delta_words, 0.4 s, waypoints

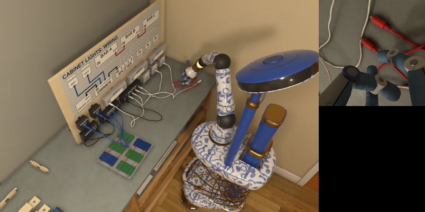R 162 1303 1380, -57 82 7, 81 58 -12, 26, tips 0 29 102, 15 9 146, -15 9 147. Base. Camera 1360, 0 76 65, 100 0 0

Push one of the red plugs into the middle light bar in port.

R left 17 down 15 away 1 ccw 2 close 1t500500499i500500500m500501500
